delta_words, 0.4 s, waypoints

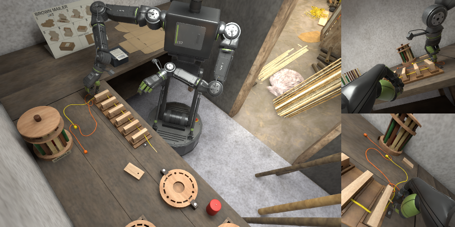R -363 958 898, 1 100 0, -74 0 -68, 0, tips 16 36 122, 16 57 123, 6 44 73, -9 40 65, -21 39 58. L -92 926 902, -56 78 -29, 44 58 69, 0, tips 16 -41 124, 24 -50 125, 6 -50 125, -10 -41 60, -22 -40 55. Base. Camera 1001, 7 77 63, 100 -9 0

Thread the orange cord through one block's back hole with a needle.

R right 13 down 7 near 7t500498501i500503501m500500501r500500501l501500501 L right 0 tipaway 0t500498499i500502499m500501499l500500500 B500500500
